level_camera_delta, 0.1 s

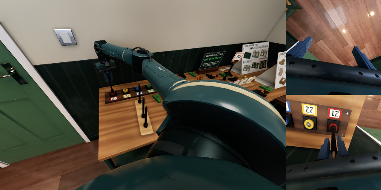R -234 349 587, -1 100 -1, -77 -1 -64, 19. L -473 282 -277, -1 100 0, -50 0 -86, 110. Base. Head -53 40. Camera 502, 0 64 77, 100 0 0

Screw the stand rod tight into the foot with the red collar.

R500500500500499500500 L500500500
